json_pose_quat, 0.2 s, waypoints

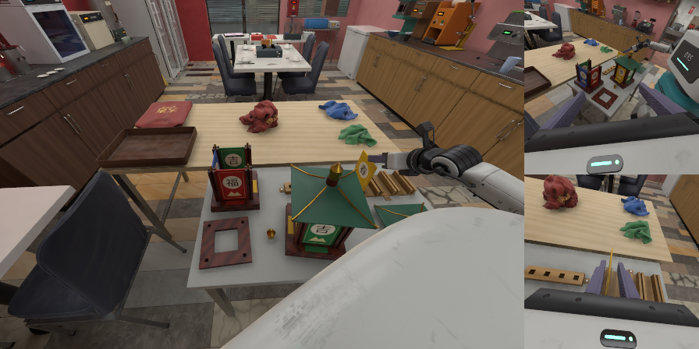R 349 -658 187, 69 -38 -62, -48 -88 2, 28. L 415 236 436, 5 -90 -44, -94 -20 29, 128. Base. Head -32 45. Camera 139 -43 608, 60 -37 -71, -53 -85 0
{"right": {"position": [0.349, -0.658, 0.187], "rotation": [0.114, 0.872, -0.217, 0.423], "gripper": 0.028}, "left": {"position": [0.415, 0.236, 0.436], "rotation": [0.422, 0.704, -0.472, 0.322], "gripper": 0.128}, "base": [0.000, 0.000, 0.000], "head": [-0.557, 0.787]}

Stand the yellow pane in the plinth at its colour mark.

{"right": {"position": [0.353, -0.659, 0.184], "rotation": [0.115, 0.872, -0.217, 0.423]}, "head": [-0.554, 0.787]}
